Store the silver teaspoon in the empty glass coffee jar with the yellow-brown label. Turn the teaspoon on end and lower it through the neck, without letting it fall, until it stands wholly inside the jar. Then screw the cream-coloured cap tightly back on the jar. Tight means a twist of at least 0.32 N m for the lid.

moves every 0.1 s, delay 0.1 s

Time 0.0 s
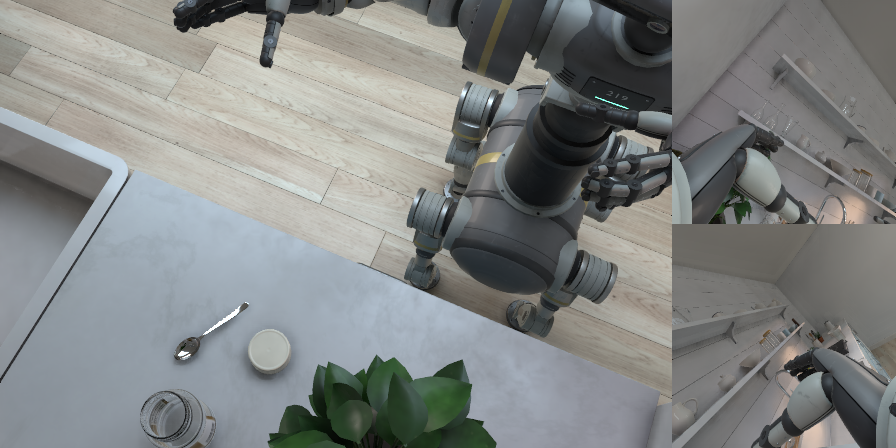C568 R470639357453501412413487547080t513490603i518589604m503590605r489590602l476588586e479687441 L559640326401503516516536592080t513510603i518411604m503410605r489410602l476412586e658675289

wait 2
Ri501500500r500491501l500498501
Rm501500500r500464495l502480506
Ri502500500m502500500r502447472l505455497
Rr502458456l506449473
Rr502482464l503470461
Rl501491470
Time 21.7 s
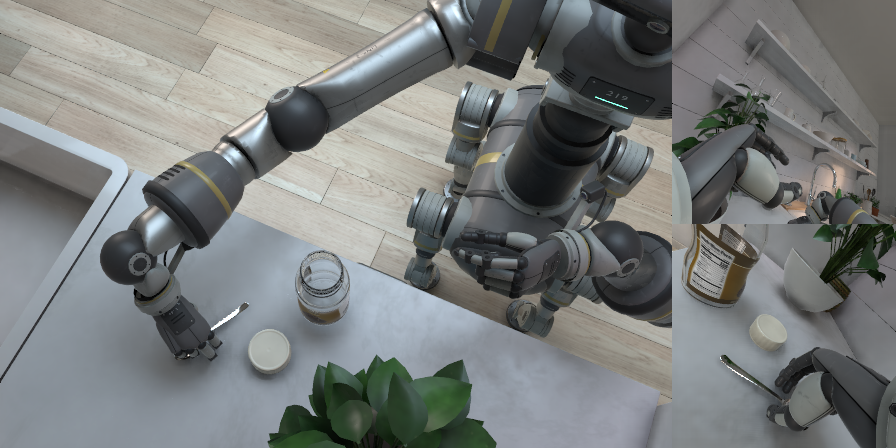C568 R447756305500600500563500423022t513522604i520557605m505557605r492534555l482533550e484714377 L538690319405511531531558575014t513480605i513442605m505463562r492466556l482468550e640757318

hold
R500504500
Rt500499500
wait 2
R499502501t500503500i500497500m500497500
R499501500t500504500i500495500m500495500
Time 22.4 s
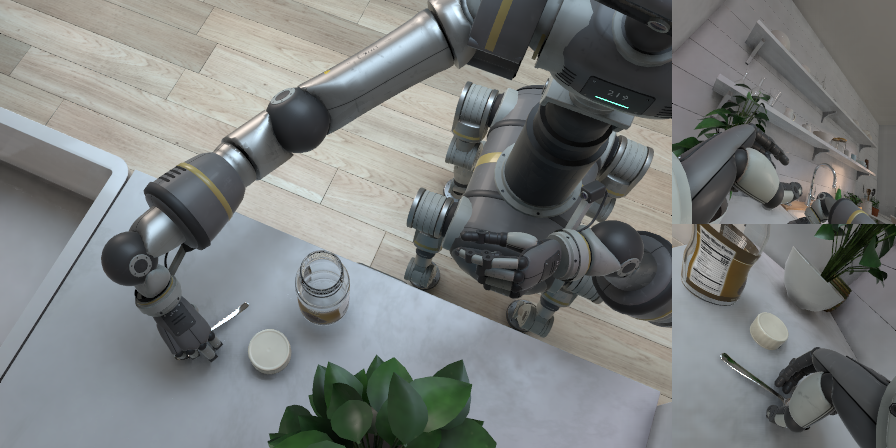C568 R447756305500600499563500423022t513522604i520556605m505556605r492534555l482533550e484714377 L538690319405511531531558575014t513480605i513442605m505463562r492466556l482468550e640757318

Rt500504500m500495500
Rt500504500i500494500m500495500
Rt500504500i500494500m500495500
Rt500504500i500494500m500495500
Rt500504500i500493499m500495500
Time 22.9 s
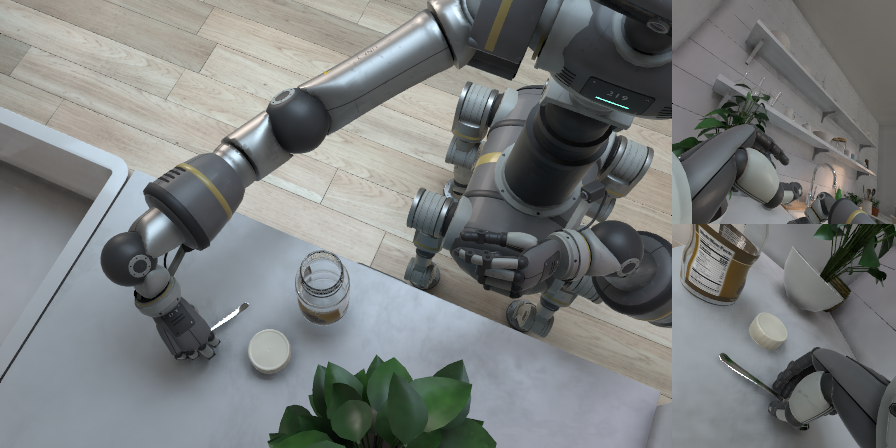C568 R447756305500600499563499423009t513528604i520550606m505549605r492534555l482533550e484713376 L538690319405511531531558575014t513480605i513442605m505463562r492466556l482468550e640757318

Rt500504500i499492499m500495500
Rt500504500m500495500
hold
Rt500504499m500498499
Rt500506498i499497499m500498498r500500497l500500498
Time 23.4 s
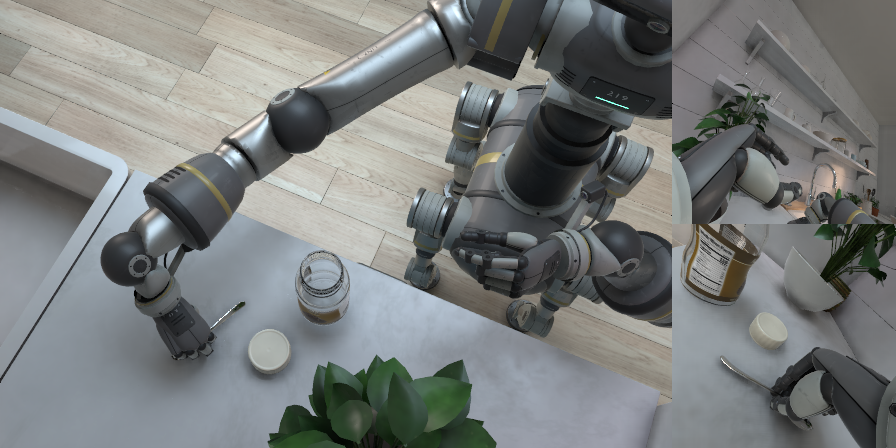C568 R447756305500600499563500423000t513532605i520543606m505542606r492534555l482533550e484713376 L538690319405511531531558575014t513480605i513442605m505463562r492466556l482468550e640757318

R500501501t500506497
Rt500507498i499496499m499497499l501500498
Rr500500498l501500498
R500499500r500500498 L498500500
R500492500t501506498m500497498r500500498l500500498 L487499497500501495500e486493493
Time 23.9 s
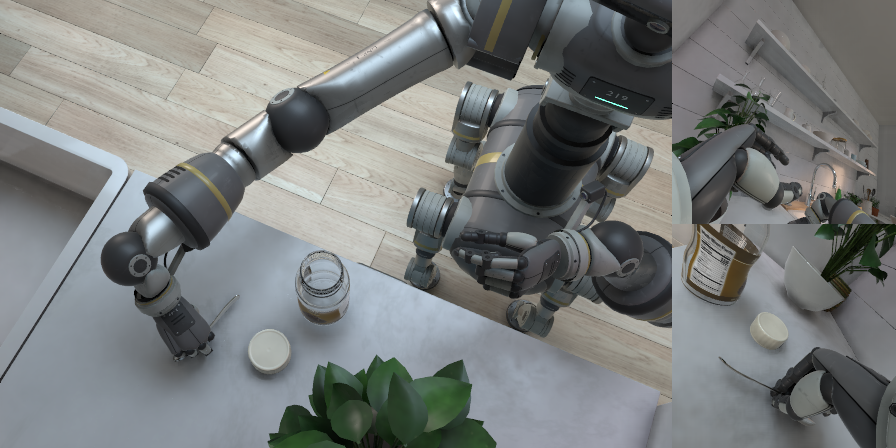C568 R447756305500600500563500423000t512535604i519542605m505541605r492534552l483533547e484714377 L538690319405511531531558575014t513480605i513442605m505463562r492466556l482468550e640757318

R500482500500500499500i499496499r500500498l500500498 L474498495500503489500e477482482
R499472500500502498500t501505498i500497499m500497499 L468499494500503487500e476473477
R500467500501504496500r500501499l500501499 L469500494500503487500
R502476499502509491500 L470501493499502488500
R503489499503513486500t500504499i499498499m500498499 L469503492498501488500
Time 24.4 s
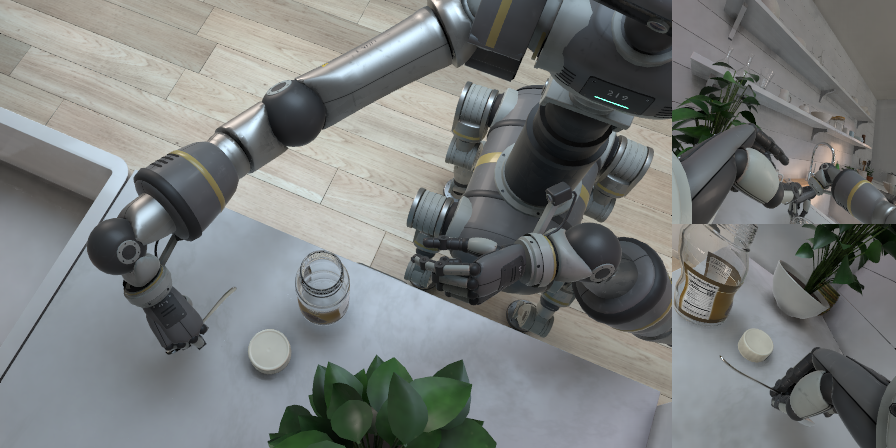C568 R447743305505600500560497420000t513534604i520541605m505540605r492534549l482534545e483709377 L524690316411529535545551573014t513480605i513442605m505463562r492466556l482468550e630747309

R502496499503515484500l500500501 L468505492497501488500
R502495500503516484500r500500501 L469505492497501489500
R503495500503516484500 L471506492497500490500
R502496500503516484500 L471508492496499490500e481475492
R502497500503516484500m500499499 L471509492496499490500e482474493
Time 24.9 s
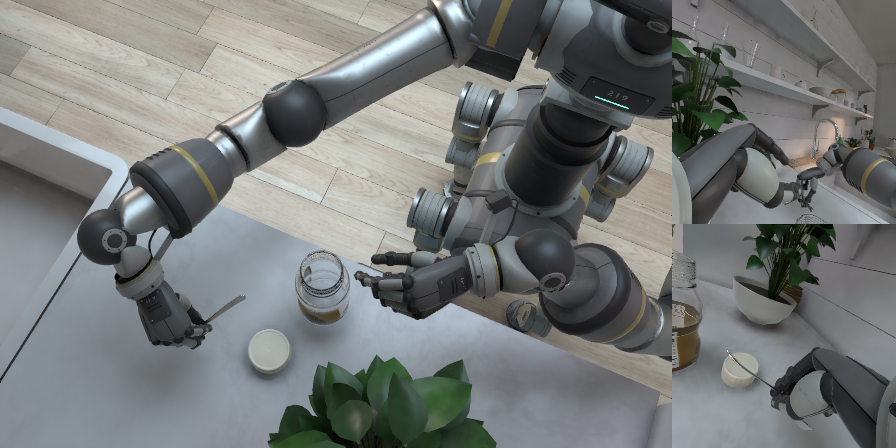C568 R449740305534594500532488406000t513534604i520541605m505540605r492535550l482534546e483708376 L507694312419548534556544570014t513480605i513442605m505463562r492466556l482468550e619733303

R503496500503516484500 L471509492496499490500e483471493
R503496501503516484500e496509516 L472510492496498490500e483469494
R503496501503516484500 L472511491496498491500e481473499
R503496501503516484500 L472511491496498491500
R503497500503516484500 L472511491495497491500e477476504
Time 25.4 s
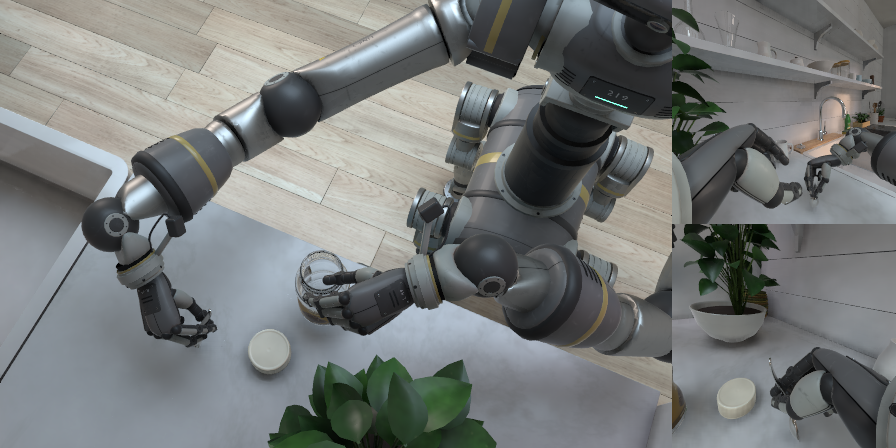C568 R452738305559580491499489401000t513534604i520541605m505541605r492535550l482534546e481713383 L492700307429564528562539568014t513480605i513442605m505463562r492466556l482468550e609718300

R503497501503515484500 L472512492495497491500e479468503
R503496501503515485500 L472511491496497492500e480464504
R503496501502513487500 L477509492497498493500e482468506
R503498501502510489500 L483508494497498494500e485475507
R502499500501507493500 L489505496e491483505
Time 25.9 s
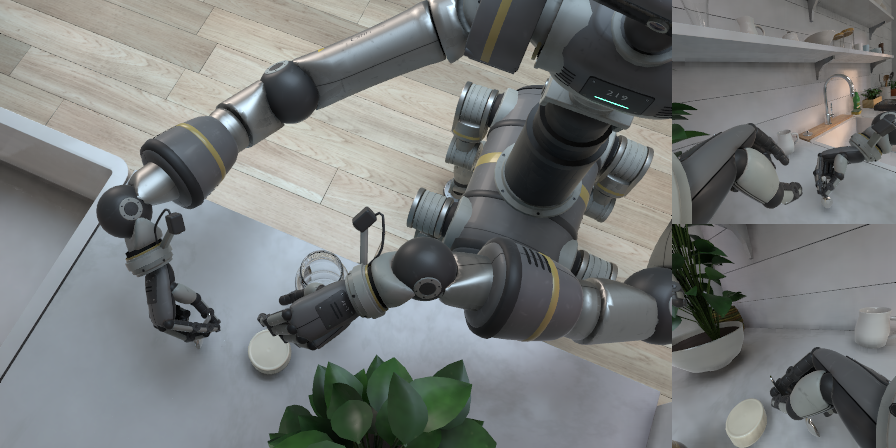C568 R454735305574562476471498404000t513534604i520541605m505541605r492535550l482534546e480720393 L478706303438576520565535568014t513480605i513442605m505463562r492466556l482468550e598702303

L495502498499499499500e496490502
R501500500500501499500
L500500500
hold
hold
R498503499t501505498m500498499 L497505500498502499500e498495501
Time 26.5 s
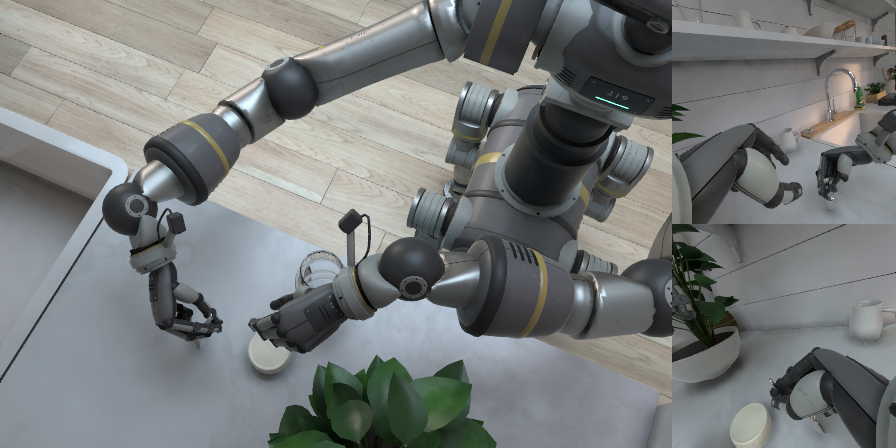C568 R454735305576559473466501406000t513534604i520541605m505541605r492535550l482534546e480721396 L476707302440578518564535568014t513480605i513442605m505463562r492466556l482468550e595697304

R497506499 L494511500497504498500e497490502
R498508498501500502500r500500499 L493513499496504498500e496489502
R500507498501500503500i499497499l500500499 L493513499496504498500e495490503
R503504498502501505500 L493513500496504499500e494495505
R504503499502501507500 L493513500497504499500e493501506
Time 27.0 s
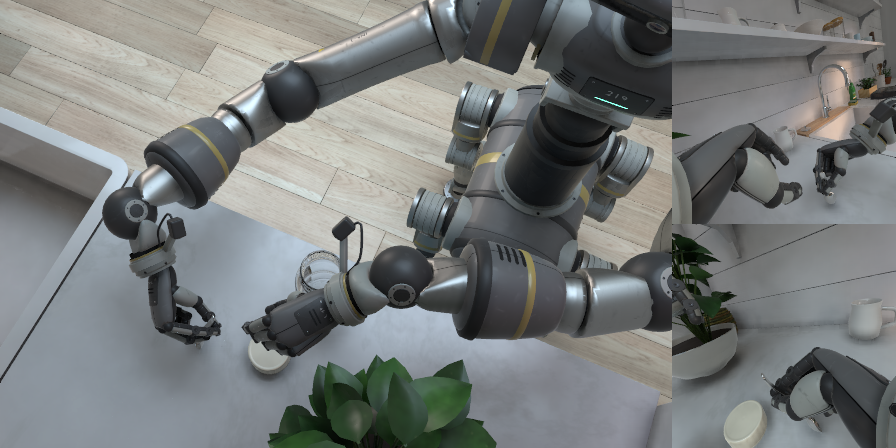C568 R453738304575561473466500406000t513535604i520542605m506541605r492535550l482534545e480722395 L473712302443580517569536563014t513480605i513442605m505463562r492466556l482468550e593693305

R505502498502501507500t500505499r500501500 L493513499497504498500
R506503497503501507500 L493514499496504498500
R506503497503501508500t500506498m499497499 L493513499496504499500
R506502498502501508500r500500499 L493513500496504499500
R506502498502501507500 L493513500496504498500
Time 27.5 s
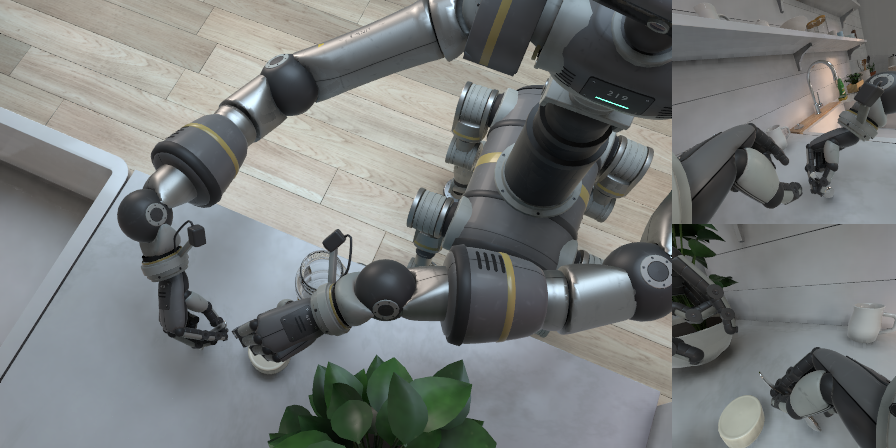C568 R456740303565572475464500407000t513535604i520541605m505541605r492535549l482534545e480722398 L470720301446583515574539555014t513480605i513442605m505463562r492466556l482468550e590694308

R505503498503501507500l500501499 L493512499497504498500
R504503498503500506500t501506498 L494510499497503499500
R503502499502500504500 L496508499497502499500
R502501499501500503500 L498506500
L499503500
